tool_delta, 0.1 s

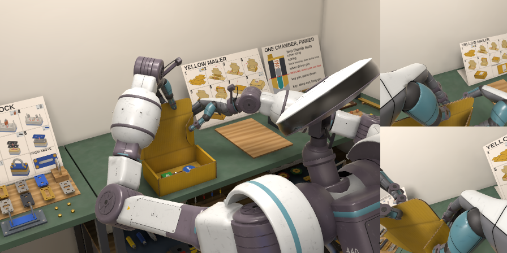R -48 792 1600, -78 50 -39, -45 -1 89, 43, tips 22 23 154, 30 86 155, 6 87 155. L -106 694 1568, 38 90 19, 44 1 -90, 0, tips 22 -46 153, 30 -63 154, 5 -64 154. Base. Camera 1849, -2 45 89, 100 5 0

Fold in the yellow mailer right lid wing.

R496498496500500500495t500506499i500500500m500500500 L500498502499499500500t502480492i499514494m501507497 B500500500
